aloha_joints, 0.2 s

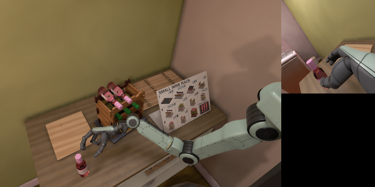R joints -53 22 93 42 -62 29, 329 649 135, -60 62 -50, 72 70 0, 60, tips 19 17 148, 31 96 150, 8 96 150, -13 48 80. Torso joints 632. Base. Camera -182 585 1012, 68 -24 -70, -28 -96 6
[-0.933, 0.387, 1.615, 0.729, -1.077, 0.514, 0.52, 0.019, 0.017, 0.148, 0.031, 0.096, 0.150, 0.008, 0.096, 0.150, -0.013, 0.048, 0.080, 0.632, 0.000, 0.000, 0.000]

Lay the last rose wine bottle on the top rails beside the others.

[-0.955, 0.392, 1.580, 0.723, -1.041, 0.506, 0.52, 0.020, 0.017, 0.148, 0.031, 0.096, 0.150, 0.008, 0.095, 0.150, -0.013, 0.048, 0.080, 0.632, 0.000, 0.000, 0.000]
